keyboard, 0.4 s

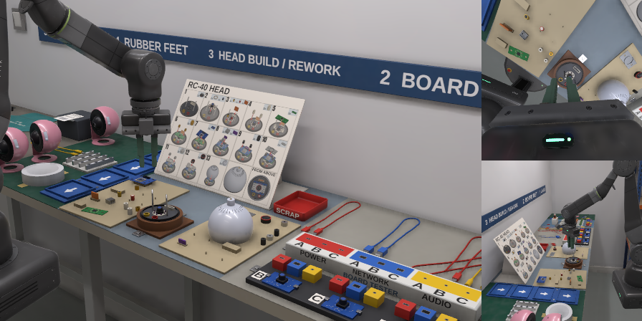R -214 447 1282, 0 100 0, 99 0 15, 18. Base. Camera 596, 0 33 95, 100 -1 0

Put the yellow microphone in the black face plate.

> a60 f50 w72 e6 z3
